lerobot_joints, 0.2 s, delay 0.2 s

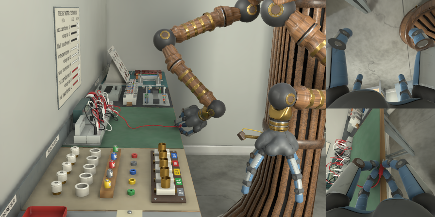R joints -11 74 -145 111 66 -108 27, 395 -145 9, 50 -71 -50, -14 50 -86, 23, tips 0 -21 179, 20 0 179, -1 22 179, -19 -2 178. L joints -25 -54 66 130 48 -97 96, 158 598 51, 0 0 -100, 45 -89 0, 195, tips 0 110 179, 110 0 179, 0 -110 179, -110 0 179. Torso joints 459. Base. Camera 550 1700 576, -3 -97 -25, -100 3 3
{"right_j1.pos": -11.3, "right_j2.pos": 74.4, "right_j3.pos": -144.7, "right_j4.pos": 111.2, "right_j5.pos": 66.2, "right_j6.pos": -107.7, "right_j7.pos": 27.4, "right_grip.pos": 12, "right_thumb_x.pos": 0.0, "right_thumb_y.pos": -20.9, "right_thumb_z.pos": 178.7, "right_index_x.pos": 20.4, "right_index_y.pos": 0.2, "right_index_z.pos": 179.0, "right_middle_x.pos": -0.7, "right_middle_y.pos": 21.8, "right_middle_z.pos": 179.2, "right_ring_x.pos": -18.6, "right_ring_y.pos": -2.4, "right_ring_z.pos": 177.5, "left_j1.pos": -25.1, "left_j2.pos": -53.6, "left_j3.pos": 66.5, "left_j4.pos": 129.6, "left_j5.pos": 48.2, "left_j6.pos": -97.3, "left_j7.pos": 96.5, "left_grip.pos": 100, "left_thumb_x.pos": 0.0, "left_thumb_y.pos": 109.8, "left_thumb_z.pos": 178.8, "left_index_x.pos": 109.8, "left_index_y.pos": 0.0, "left_index_z.pos": 178.8, "left_middle_x.pos": 0.0, "left_middle_y.pos": -109.8, "left_middle_z.pos": 178.8, "left_ring_x.pos": -109.8, "left_ring_y.pos": 0.0, "left_ring_z.pos": 178.8, "t1.pos": 459.1, "forward.pos": 0.0, "left.pos": 0.0, "turn_left.pos": 0.0}

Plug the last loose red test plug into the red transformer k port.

{"right_j1.pos": -11.2, "right_j2.pos": 74.5, "right_j3.pos": -144.8, "right_j4.pos": 111.1, "right_j5.pos": 66.0, "right_j6.pos": -107.5, "right_j7.pos": 27.2, "right_grip.pos": 0, "right_thumb_x.pos": 0.0, "right_thumb_y.pos": -9.5, "right_thumb_z.pos": 172.7, "right_index_x.pos": 3.3, "right_index_y.pos": 0.1, "right_index_z.pos": 169.1, "right_middle_x.pos": 0.3, "right_middle_y.pos": 4.4, "right_middle_z.pos": 169.5, "right_ring_x.pos": -4.6, "right_ring_y.pos": -0.4, "right_ring_z.pos": 169.8, "left_j1.pos": -25.1, "left_j2.pos": -53.6, "left_j3.pos": 66.5, "left_j4.pos": 129.7, "left_j5.pos": 48.2, "left_j6.pos": -97.3, "left_j7.pos": 96.5, "left_grip.pos": 100, "left_thumb_x.pos": 0.0, "left_thumb_y.pos": 109.8, "left_thumb_z.pos": 178.8, "left_index_x.pos": 109.8, "left_index_y.pos": 0.0, "left_index_z.pos": 178.8, "left_middle_x.pos": 0.0, "left_middle_y.pos": -109.8, "left_middle_z.pos": 178.8, "left_ring_x.pos": -109.8, "left_ring_y.pos": 0.0, "left_ring_z.pos": 178.8, "t1.pos": 458.9, "forward.pos": 0.0, "left.pos": 0.0, "turn_left.pos": 0.0}
